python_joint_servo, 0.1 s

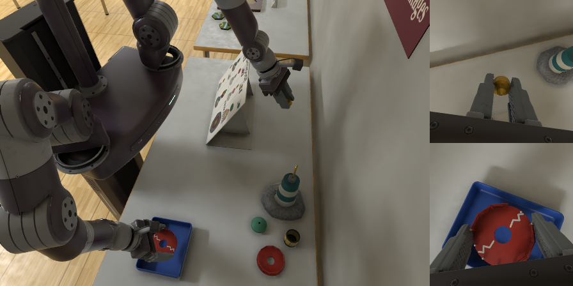R joints 57 43 85 75 114 36 -41, 227 -224 71, 40 37 -84, 70 -72 1, 87. L joints 12 -19 87 80 -8 0 164, 450 272 303, 52 11 -85, -15 -96 -22, 24. Torso joints 846. Base. Camera 501 -413 917, -26 56 -78, 92 39 -3
right.servo_j([0.987, 0.742, 1.485, 1.305, 1.983, 0.630, -0.718])
right.gripper.move(0.087)
left.servo_j([0.213, -0.329, 1.524, 1.394, -0.137, -0.004, 2.856])
left.gripper.move(0.024)
torso.move(0.846)
base.move(0.000, 0.000, 0.000)

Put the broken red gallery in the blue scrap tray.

right.servo_j([0.987, 0.755, 1.489, 1.289, 1.990, 0.627, -0.723])
right.gripper.move(0.077)
left.servo_j([0.213, -0.336, 1.533, 1.388, -0.136, 0.001, 2.856])
left.gripper.move(0.015)
